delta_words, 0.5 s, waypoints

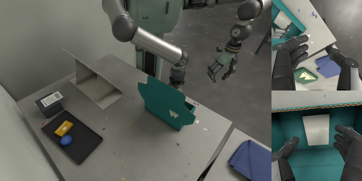R 190 713 598, -1 100 -1, 74 1 -67, 84, tips 0 -52 145, 23 49 146, 0 49 147, -23 49 147. L 411 527 609, -8 99 -9, 100 8 5, 40, tips 0 30 145, 23 -28 146, 0 -28 146, -23 -28 146. Base. Camera 1583, -2 71 71, 100 3 0

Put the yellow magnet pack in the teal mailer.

R left 32 up 98 away 27 tipaway 0 close 1t500500500i500500500m500501500r500500500 L right 0 open 1t500500500i500500500m500499500r500500500 B500500500
